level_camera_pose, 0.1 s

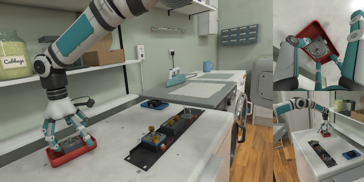R -265 259 469, 0 100 0, -77 0 -64, 79, tips 0 -47 146, 109 -35 132, 28 38 146, -28 38 146, -109 -36 132. Base. Camera 313, -3 24 97, 99 11 0
R434565367500600500423500436079t500500500i500500500m500500500r500500500l500500500 B500500500

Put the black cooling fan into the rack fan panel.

R435557369500600499421500438079t500499500i503499498m501500500r499500500l497499497
